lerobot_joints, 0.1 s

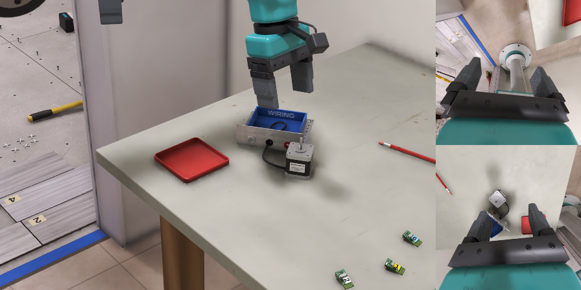R joints -20 70 46 -35 70 -95, 840 -48 932, 15 -19 -97, -80 -60 0, 70. L joints -11 27 114 -28 46 32, 563 220 981, 0 0 -100, 0 -100 0, 94. Camera 637 -1044 1478, 8 84 -54, 100 -9 0
{"right_j1.pos": -19.7, "right_j2.pos": 70.0, "right_j3.pos": 46.1, "right_j4.pos": -34.5, "right_j5.pos": 70.2, "right_j6.pos": -94.8, "right_grip.pos": 74, "left_j1.pos": -11.3, "left_j2.pos": 27.3, "left_j3.pos": 113.8, "left_j4.pos": -27.7, "left_j5.pos": 46.4, "left_j6.pos": 31.9, "left_grip.pos": 100}

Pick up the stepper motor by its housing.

{"right_j1.pos": -19.4, "right_j2.pos": 74.4, "right_j3.pos": 41.1, "right_j4.pos": -34.5, "right_j5.pos": 65.0, "right_j6.pos": -114.6, "right_grip.pos": 74, "left_j1.pos": -11.3, "left_j2.pos": 27.3, "left_j3.pos": 113.8, "left_j4.pos": -27.6, "left_j5.pos": 46.4, "left_j6.pos": 31.9, "left_grip.pos": 100}
